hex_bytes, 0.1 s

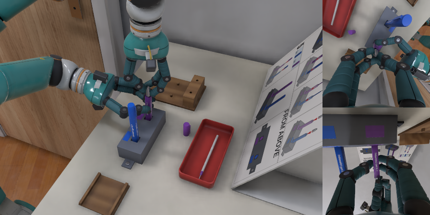R -52 557 543, 93 24 -27, 28 0 96, 8, tips 0 -13 145, 12 11 146, -12 11 146. L -47 507 549, -4 100 -2, -99 -5 -10, 0, tips 0 8 145, 12 -12 147, -12 0 143. Camera 638, -2 72 69, 100 3 0

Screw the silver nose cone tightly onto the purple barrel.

800800800800800800FFF800800800800800800800800800800800800800800800FF88008128038007F08018007F1804
